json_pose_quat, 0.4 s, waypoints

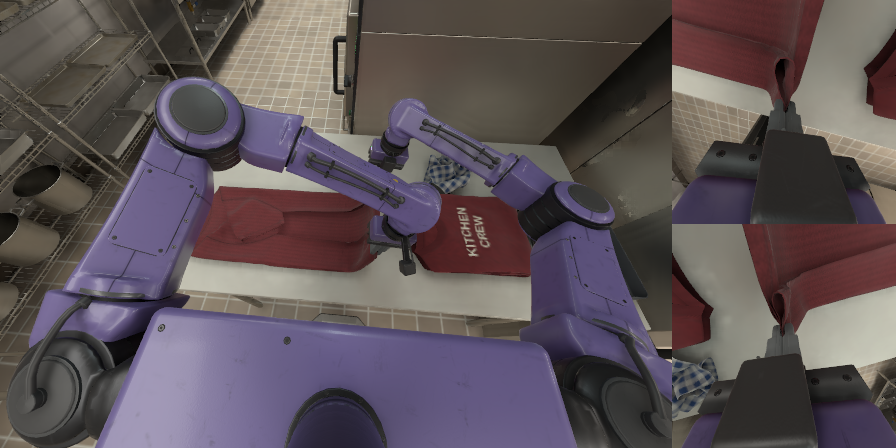R 568 -76 138, 0 18 -98, -1 98 18, 4. L 336 -78 138, 1 18 -98, 0 -98 -18, 4. Base. Head 5 62. Camera 114 5 675, 47 4 -88, 9 -100 0
{"right": {"position": [0.568, -0.076, 0.138], "rotation": [0.001, 0.003, -0.996, -0.089], "gripper": 0.004}, "left": {"position": [0.336, -0.078, 0.138], "rotation": [0.089, -0.996, -0.002, -0.003], "gripper": 0.004}, "base": [0.000, 0.000, 0.000], "head": [0.088, 1.084]}

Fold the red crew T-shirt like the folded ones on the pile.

{"right": {"position": [0.568, -0.025, 0.182], "rotation": [-0.002, 0.005, -0.996, -0.088], "gripper": 0.002}, "left": {"position": [0.337, -0.027, 0.182], "rotation": [0.085, -0.996, -0.002, -0.001], "gripper": 0.001}}
